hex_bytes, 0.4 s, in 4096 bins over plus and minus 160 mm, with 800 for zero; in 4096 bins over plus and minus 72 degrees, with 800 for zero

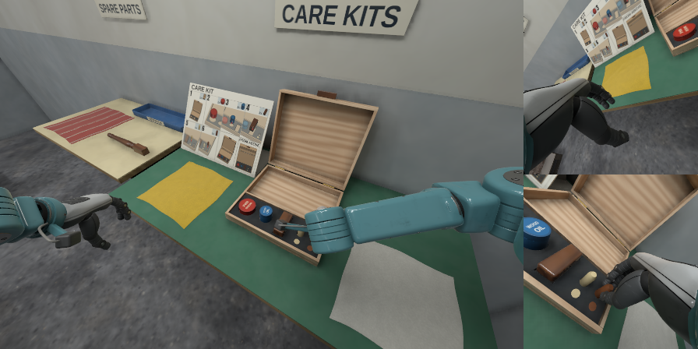R 151 481 273, 0 100 0, 50 0 87, 9, tips 16 36 124, 24 61 125, 7 58 125. L -351 402 244, 0 100 0, 0 0 -100, 61, tips 15 -9 124, 24 -85 125, 6 -85 125. Base. Head 0 43. Camera 1336, 0 68 74, 100 0 0

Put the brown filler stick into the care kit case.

80280180E800800800FFF7FA7AF82280A8298117FE8298128157E080880080080E5B8800800800800800800800800800800800800800800
